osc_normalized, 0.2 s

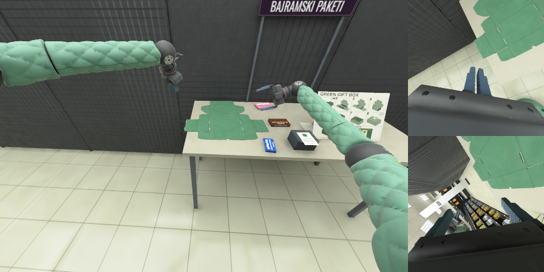R 987 -419 231, 13 92 -36, -40 -28 -87, 110. L 930 84 340, 48 -6 -87, -67 -67 -32, 6. Base. Camera 152 -9 643, 78 -6 -63, -7 -100 0

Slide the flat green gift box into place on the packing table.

[-0.001, -0.003, 0.000, 0.000, 0.000, 0.000, -1.00, 0.070, -0.285, -0.170, 0.089, -0.142, -0.144, 0.94, 0.000, 0.000, 0.000]
